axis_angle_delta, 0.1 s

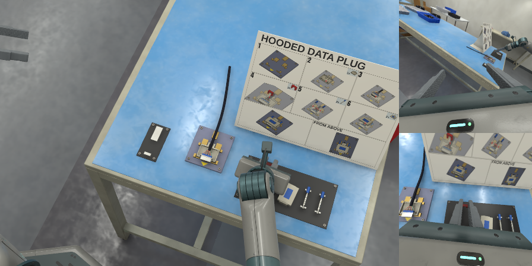R 723 -332 798, 62 16 -77, 25 -97 0, 16. L 532 377 937, 64 -67 -38, -53 -74 43, 128. Base. Camera 140 -539 2102, 36 28 -89, 62 -78 1

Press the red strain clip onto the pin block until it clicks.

right position: -2.0 5.7 1.7; rotation: -0.07 0.05 1.00 1.3; gripper: 0.7
left position: 0.0 0.0 0.0
base: 0.0 0.0 0.0
